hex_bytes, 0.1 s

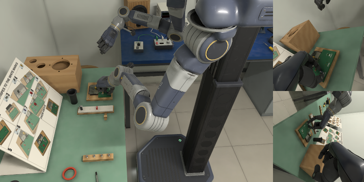R -193 708 1061, -68 73 1, -1 0 -100, 9, tips 18 30 107, 18 64 108, 7 43 74, -10 40 66, -22 39 60. L -146 822 851, -4 100 8, 84 8 -54, 4, tips 16 -34 124, 16 -60 125, 7 -45 63, -10 -43 57, -22 -42 52. Base. Camera 855, 1 69 72, 100 -1 0

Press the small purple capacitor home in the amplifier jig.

800800800800800800E8D8008008008008008008008008008008008008008008008037F07F57C77E17E2EA7800800800800800800800800800800800800800800800800800800
